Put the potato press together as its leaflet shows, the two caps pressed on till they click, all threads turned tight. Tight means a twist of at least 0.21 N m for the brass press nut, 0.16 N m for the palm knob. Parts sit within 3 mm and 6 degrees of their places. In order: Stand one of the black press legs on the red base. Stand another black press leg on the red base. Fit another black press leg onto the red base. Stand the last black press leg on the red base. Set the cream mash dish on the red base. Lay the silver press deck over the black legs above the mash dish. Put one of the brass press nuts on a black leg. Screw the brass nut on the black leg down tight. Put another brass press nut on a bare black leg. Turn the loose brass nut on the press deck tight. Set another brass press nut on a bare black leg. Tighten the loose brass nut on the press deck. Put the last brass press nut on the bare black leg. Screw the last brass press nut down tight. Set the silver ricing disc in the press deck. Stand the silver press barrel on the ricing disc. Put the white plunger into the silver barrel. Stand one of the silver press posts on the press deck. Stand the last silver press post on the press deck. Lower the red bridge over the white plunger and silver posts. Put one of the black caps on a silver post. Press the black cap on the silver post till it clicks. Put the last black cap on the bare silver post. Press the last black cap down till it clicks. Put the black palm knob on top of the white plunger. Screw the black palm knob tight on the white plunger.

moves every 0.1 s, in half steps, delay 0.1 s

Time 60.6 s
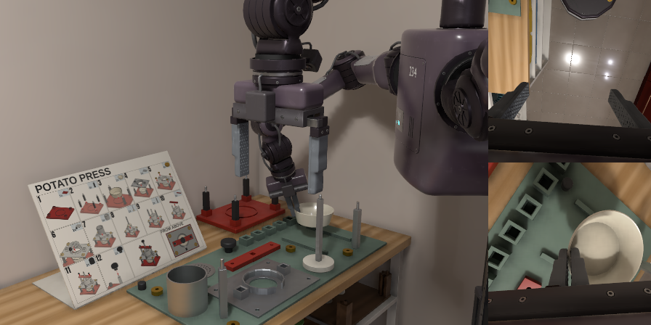C515 R532627599522595520596475511004e577529608 L510551412500600500576500435110e570478367

R421442510491438506500e486478499
R414454519495438506500e481486496
R414466529497436508500
R421480544498436506500
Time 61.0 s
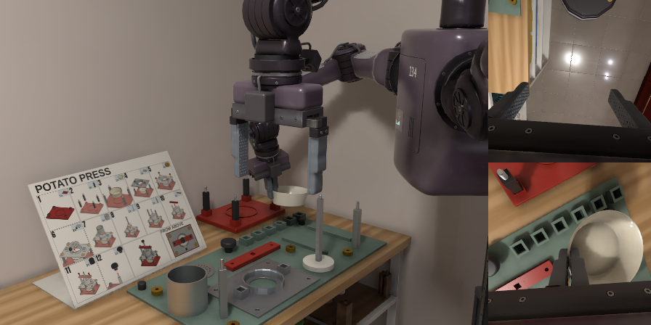C515 R515619603509597523584480551004e574526608 L510551412500600500576500435110e570478367

R429492560501436506500
R443508572503436507500
R459522581505436506500
R472534583508438506500
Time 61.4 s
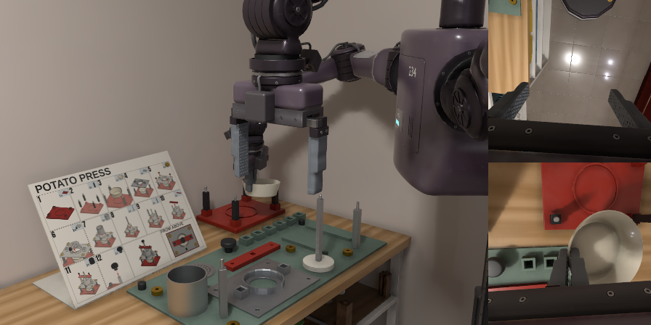C515 R502621618493597525551482584004e575526608 L510551412500600500576500435110e570478367

R479544581511438505500
R488556568514440505500
R494562550514444505500
R496556529514456505500
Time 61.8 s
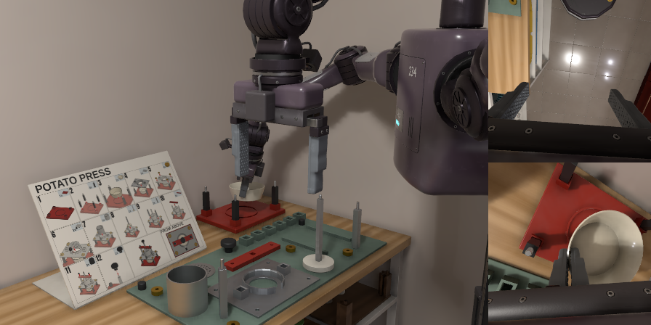C515 R497634634477594526507475596004e577529609 L510551413500600500576500435110e570478367

R499542512510468503500
R503522502506484502500
R504506498
hold
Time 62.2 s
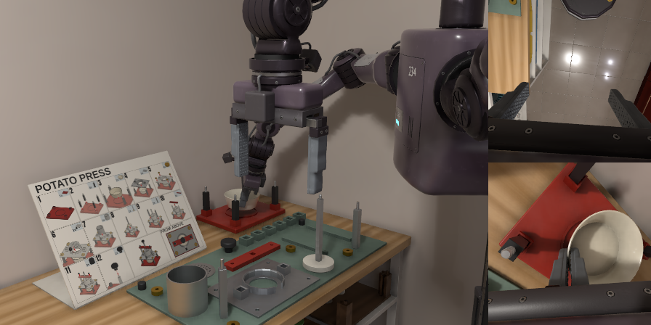C515 R497639635473592527497471596004e577530608 L510551412500600500576500435110e570478367

hold
hold
R501502498
R498506499501500498500
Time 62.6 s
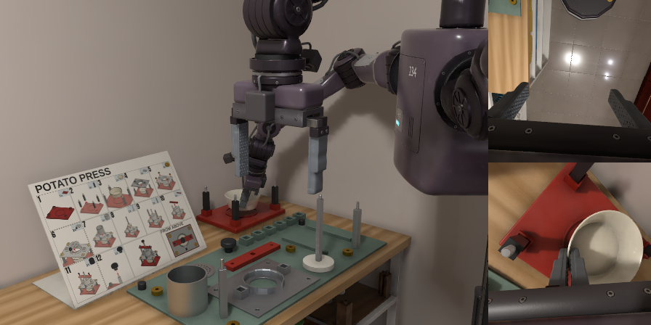C515 R497640635473593527497471596004e577530608 L510551413500600500576500435110e570478367

R498508499e476500495
R500508497500500497500
R500506497
R502508497
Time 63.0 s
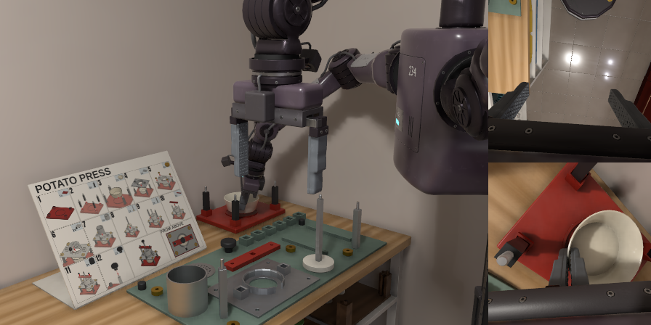C515 R496642635475593526496472596004e573530608 L510551413500600500576500435110e570478367

R504508498
R504508498
R501506498
R501502498
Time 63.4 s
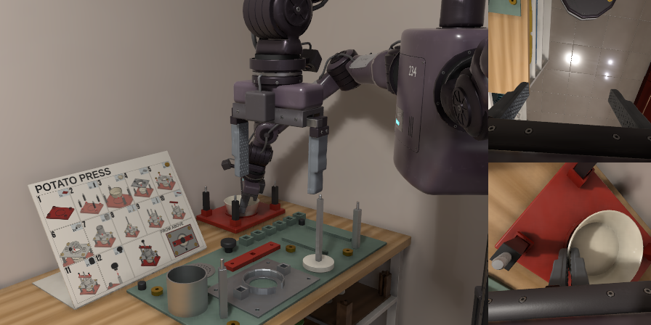C515 R497644635475593527497471596004e572531607 L510551412500600500576500435110e570478367

R501502498500498500500
hold
hold
R501498498500500500500
hold
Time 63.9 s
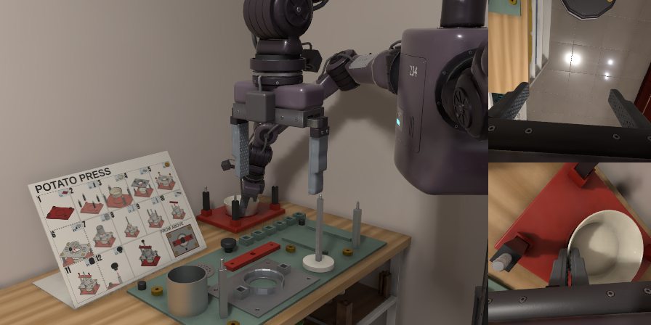C515 R497644635475593527496471596004e571531607 L510551412500600500576500435110e570478367

hold
hold
R502496497
hold
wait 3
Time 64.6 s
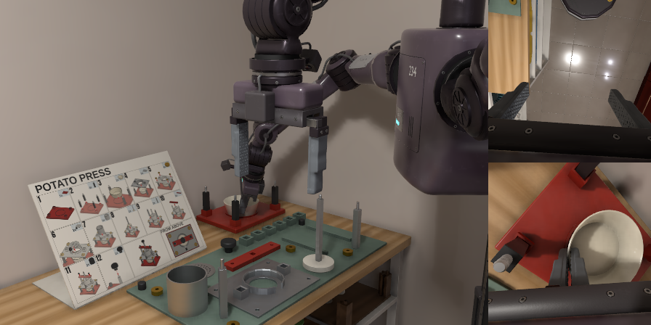C515 R496644635475593527496471596004e572531607 L510551413500600500576500435110e570478367

R501498498500500500522
hold
hold
hold
hold
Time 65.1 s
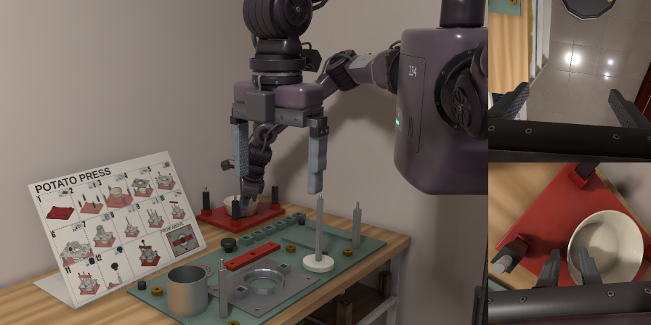C515 R496644635475593527496471596026e571531607 L510551413500600500576500435110e570478367

hold
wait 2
R506486495
R511472491500500500503
R516458482
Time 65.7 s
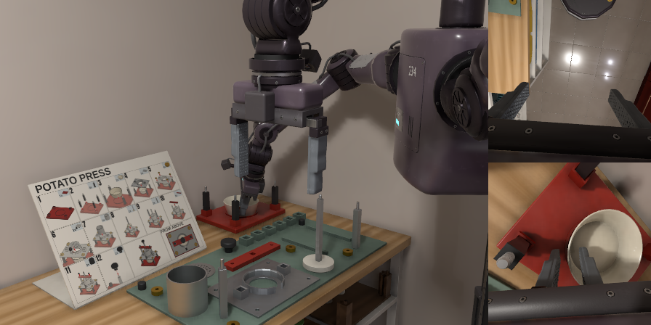C515 R498641633475593527496472596026e574530608 L510551413500600500576500435110e570478367

R518452468500500500532
R517458443496504499500
R517472418492506497540
R514484402490508493540
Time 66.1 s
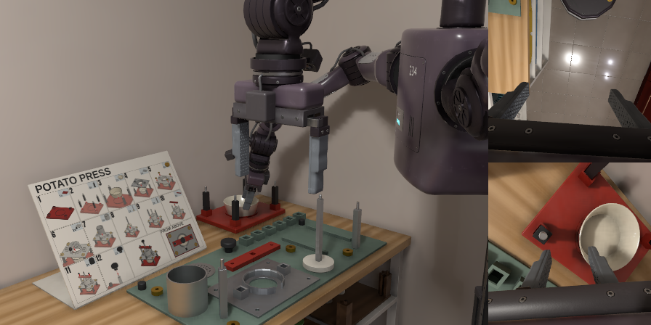C515 R501633620477594524498475597071e581528609 L510551413500600500576500435110e570478367

R514492392490508493540
R514496389489508495531
R515500390489510495500
R517500391489510492500e454496492
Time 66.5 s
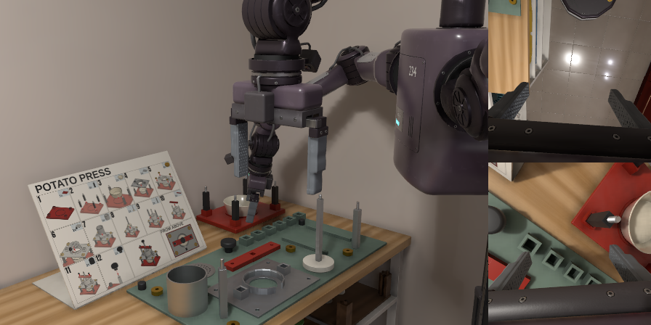C515 R504633596483597517504483598110e577528609 L510551412500600500576500435110e570478367

R517500391489508492500
R515500390490508493500
R518506390490508493500
R519506392489508492500
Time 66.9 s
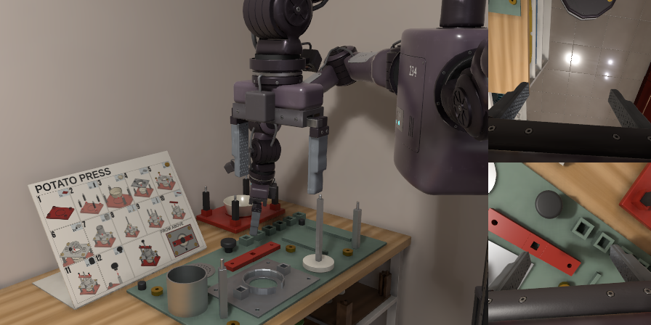C515 R508634572489599511510490599110e567529606 L510551412500600500576500435110e570478367

R519508392489508492500
R519510392490510493500
R517512394491510491500e433514464
R516514403491508491500e435512460
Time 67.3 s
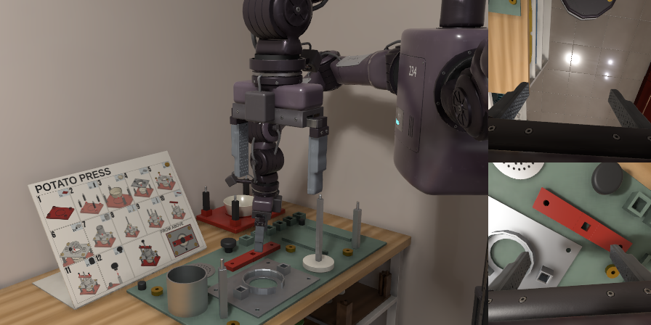C515 R511636552495600505516496599110e554532600 L510551412500600500576500435110e570477367

R515516415492506494500
R512516435494506495500
R508512454495504496500
R505506476
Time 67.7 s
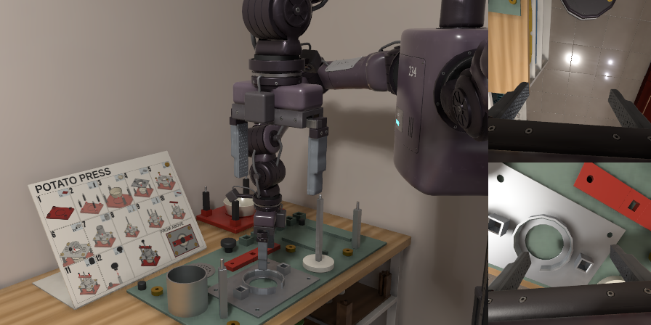C515 R513639537500600501520499598110e545535593 L510551412500600500576500435110e570478367

hold
R502500501
hold
hold
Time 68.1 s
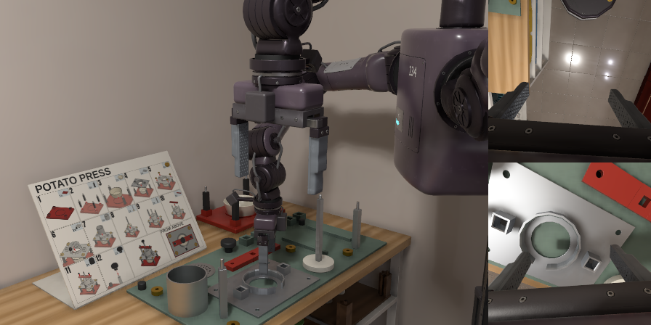C515 R513640536500600500520500598110e545535593 L510551412500600500576500435110e570478367

hold
R502498501
R502498504
hold
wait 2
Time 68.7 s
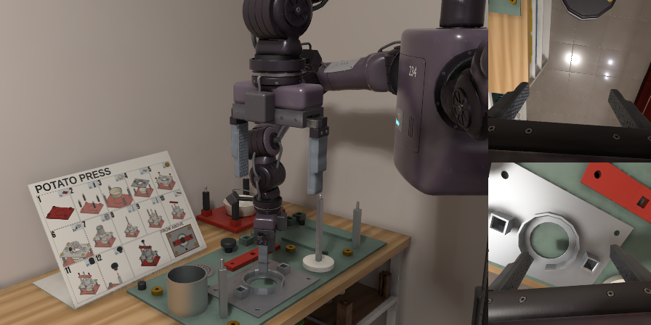C515 R513640536500600500520500598110e545535593 L510551412500600500576500435110e570478367

B499498505
B496494519
B493489536
B491486544
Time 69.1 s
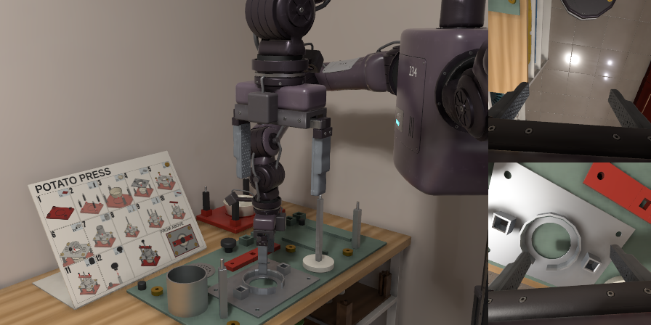C515 R512640534500600500516500599110e540535592 L513551410500600500578500438110e578478367

B492487540
R503500502 B495493524
hold
hold
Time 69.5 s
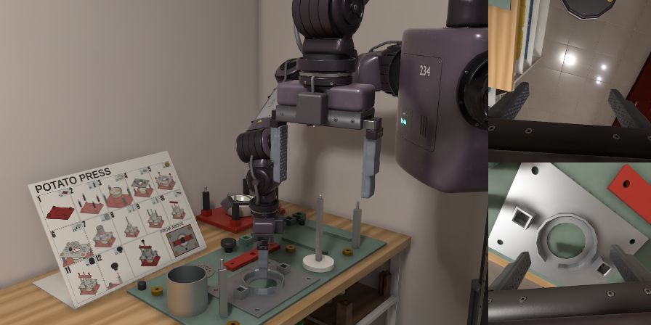C515 R511640529499600500506500600110e534535589 L525551406499600500584501446110e590478369

hold
hold
hold
hold
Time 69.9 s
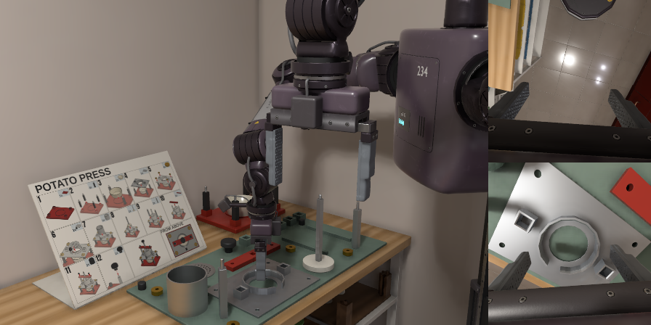C515 R510640529500600500506500600110e534535589 L523551405500600500584500445110e589478369

hold
hold
hold
hold
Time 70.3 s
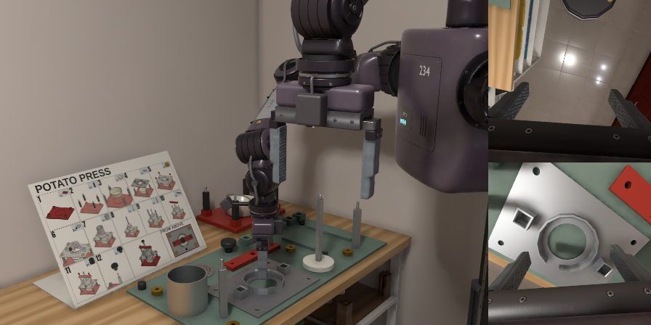C515 R510640529500600500506500600110e534535589 L523551406500600500584500445110e589478369

R502510497
R504522495
R505534496
R502538497
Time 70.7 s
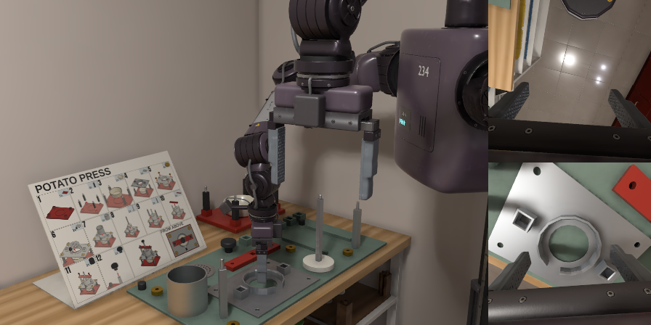C515 R510643528500600500506500600110e533538588 L524551406500600500584500445110e589478369

R501534498
R500526500
R502514501
hold
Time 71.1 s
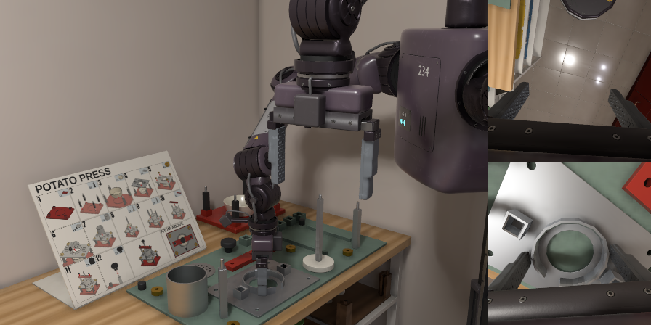C515 R510650528500600500506500600110e532541586 L523551406500600500584500445110e589478369

hold
R502498501500498500460
R502498501500498500460
R502498501500500500460
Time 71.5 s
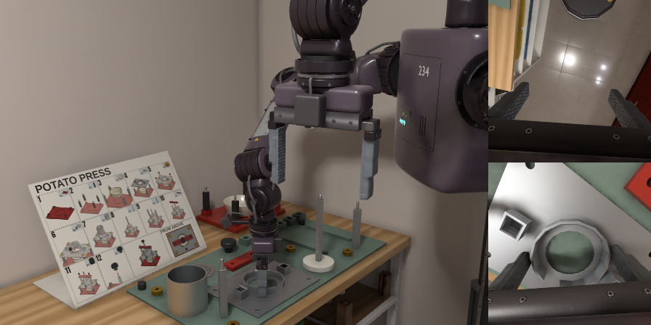C515 R510650528500600500506500600110e532540586 L524551406500600500584500445110e589478369

R503500500500500500460
R501500498500500500490
R503500500500500500490
R503500500500500500490
hold
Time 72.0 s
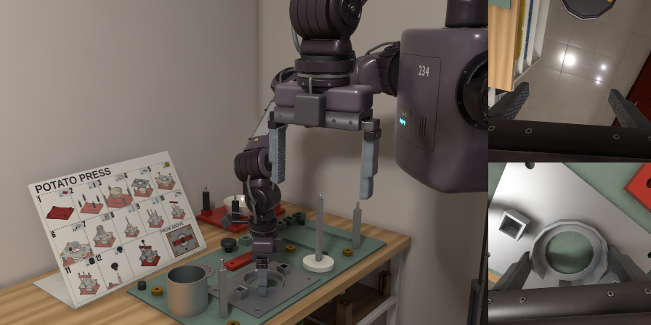C515 R510650528500600500506500600100e532540586 L523551406500600500584500445110e589478369

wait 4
R501484498
R500468500
R496450502
R497436508
